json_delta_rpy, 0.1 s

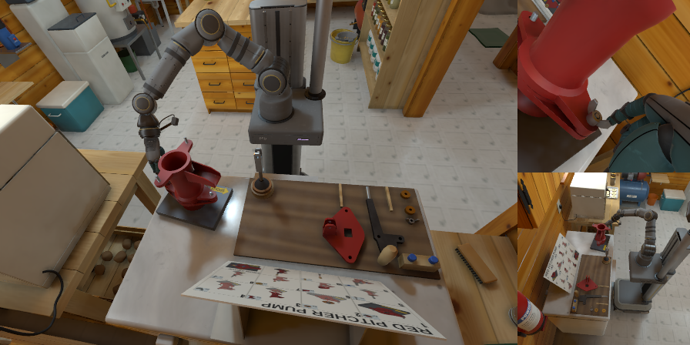R 398 -355 108, 5 1 -100, 99 15 5, 54, tips 13 -4 105, 14 89 103, 5 36 62. Base. Camera 879 89 722, -61 -15 -78, -13 99 -9

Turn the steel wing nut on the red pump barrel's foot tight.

{"arm": {"position": {"x": -3.1, "y": 4.7, "z": -0.1}, "grip": 0.63, "index": {"index_x": -0.5, "index_y": -1.6, "index_z": 0.2}}}
